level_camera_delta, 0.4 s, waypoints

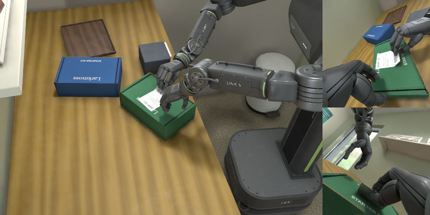R 27 860 875, -38 66 -65, -47 -74 -47, 0, tips 12 34 104, 17 43 105, 4 42 104, -10 43 102, -23 39 91. L 62 828 762, 12 99 4, 96 -11 -27, 36, tips 13 -15 104, 17 -64 106, 4 -64 105, -10 -64 103, -23 -66 92. Base. Camera 958, 1 74 67, 100 -1 0

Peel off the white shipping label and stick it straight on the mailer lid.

R500500500t500507498i500494498m500497498r500500500l500500500 L483537521499499495500t500500500i500500500m500500500r500500500l500500500 B500500500
